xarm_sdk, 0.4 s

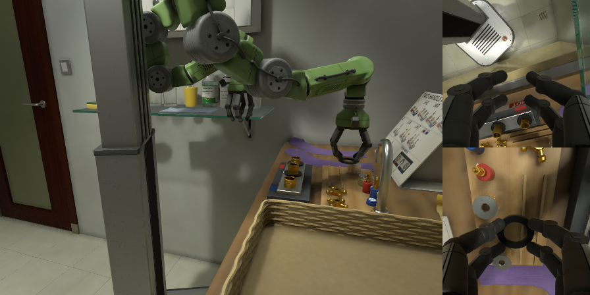R 557 -34 90, 1 0 -100, -92 39 0, 29, tips 19 -22 146, 18 23 147, -18 22 146, -18 -24 147. L 244 170 190, 0 0 -100, 70 71 0, 24, tips 18 20 147, 18 -20 147, -18 -20 147, -18 20 147. Base. Camera 92 -827 345, 8 96 -26, 100 -8 -1
right.set_servo_cartesian([557.5, -33.7, 90.2, -179.7, 0.4, -112.8])
right.set_gripper_position(196)
right.move_thumb(18.9, -21.8, 146.3)
right.move_index(18.4, 23.2, 146.7)
right.move_middle(-18.4, 21.9, 146.2)
right.move_ring(-18.4, -23.8, 146.6)
left.set_servo_cartesian([244.0, 170.5, 190.1, -179.9, -0.1, 135.2])
left.set_gripper_position(159)
left.move_thumb(18.4, 19.9, 146.5)
left.move_index(18.4, -19.7, 146.9)
left.move_middle(-18.4, -19.7, 146.9)
left.move_ring(-18.4, 19.7, 146.9)
base.move(0.0, 0.0, 0.0)

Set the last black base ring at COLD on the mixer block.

right.set_servo_cartesian([460.1, -79.2, 112.5, -180.1, -0.2, -110.6])
right.set_gripper_position(99)
right.move_thumb(18.0, -12.8, 143.3)
right.move_index(18.4, 8.2, 141.7)
right.move_middle(-18.4, 8.9, 142.2)
right.move_ring(-18.4, -7.8, 141.5)
left.set_servo_cartesian([243.6, 169.9, 190.4, -180.0, -0.1, 135.2])
left.set_gripper_position(162)
left.move_thumb(18.4, 20.3, 147.1)
left.move_index(18.4, -20.0, 147.0)
left.move_middle(-18.4, -20.0, 147.0)
left.move_ring(-18.4, 20.1, 147.0)
base.move(-0.2, 0.0, 0.0)
